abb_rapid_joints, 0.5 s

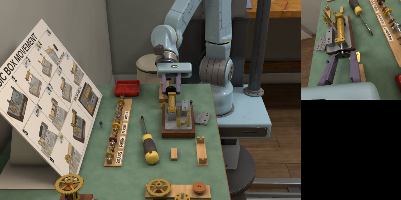R joints 22 -4 -20 136 83 39 50, 427 -192 52, 86 -1 -51, -1 -100 0, 30. Torso joints 266. Base. Camera 1441 -172 641, -85 -6 -52, -5 100 -4
MoveAbsJ [22.0,-4.4,-20.3,135.6,83.3,39.5,49.6], vmax, fine, tool0;
g_MoveTo 30.4;
Set_torso [266.2];
Set_base [0.0,0.0,0.0];

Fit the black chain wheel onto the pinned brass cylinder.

MoveAbsJ [21.6,-3.2,-19.8,134.9,85.1,39.9,48.3], vmax, fine, tool0;
g_MoveTo 0.2;
